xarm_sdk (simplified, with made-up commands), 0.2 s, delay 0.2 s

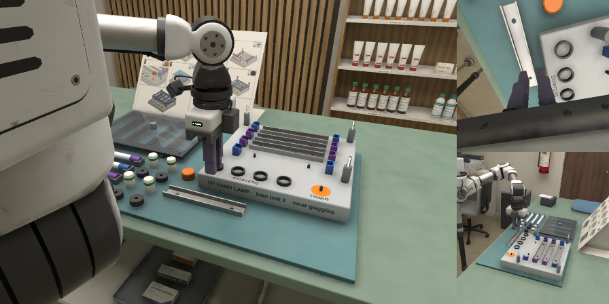R 603 22 93, 1 0 -100, 100 -1 1, 14. Base. Camera 145 -184 394, 82 32 -48, 36 -93 1
arm.set_servo_cartesian([602.7, 22.4, 93.3, 179.4, 0.1, 89.3])
arm.set_gripper_position(108)
base.move(0.0, 0.0, 0.0)

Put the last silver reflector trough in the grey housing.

arm.set_servo_cartesian([575.0, 39.4, 62.7, 179.9, 0.1, 89.4])
base.move(0.0, 0.1, 0.0)
